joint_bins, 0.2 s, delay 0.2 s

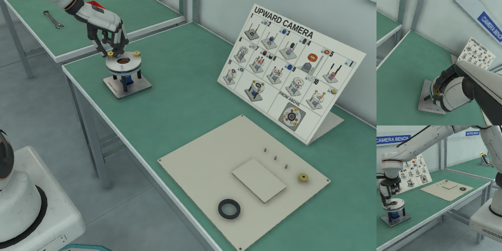R joints -49 27 94 -62 64 80, 567 399 122, 0 1 -100, 92 -39 0, 16, tips 22 48 176, 34 85 178, 9 84 179, -15 61 79, -31 60 72. Torso joints 503. Camera 101 -565 720, 48 56 -68, 76 -65 0

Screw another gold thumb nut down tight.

130 155 83 120 193 137 3 127 128 127 128 128 128 127 126 128 128 128 128 128 128 128 128
